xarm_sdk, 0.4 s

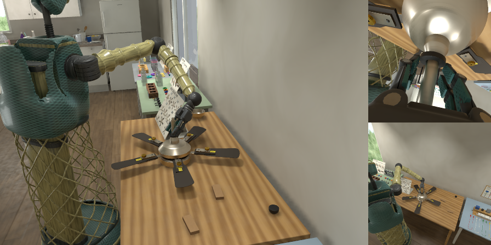R 235 -650 956, -65 32 -69, -44 -90 0, 53. Base. Camera -1207 -1509 1708, 81 44 -39, 46 -89 -4
arm.set_servo_cartesian([235.4, -649.9, 956.3, 179.9, 46.2, -26.0])
arm.set_gripper_position(399)
base.move(0.0, 0.0, 0.0)

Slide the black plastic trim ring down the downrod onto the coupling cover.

arm.set_servo_cartesian([234.6, -650.7, 955.8, 179.9, 46.3, -26.0])
arm.set_gripper_position(530)
